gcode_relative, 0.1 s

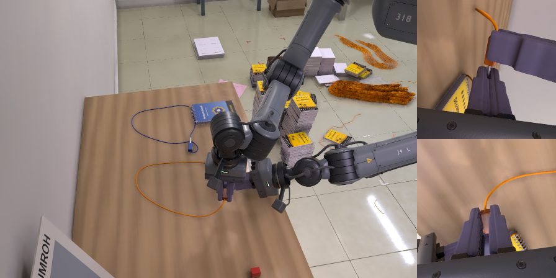R 567 -304 67, -1 -1 -100, 39 -92 0, 13. L 523 -320 58, 38 -86 -34, 13 -31 94, 3. Base. Camera 1149 14 830, -64 -40 -66, -53 85 -1

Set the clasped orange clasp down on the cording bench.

T1 G91 G1 X-0.9 Y-0.6 Z-0.4 A0.0 B0.0 C0.0 S0.0
T2 G91 G1 X1.7 Y0.5 Z0.4 A0.0 B0.0 C0.0 S0.0
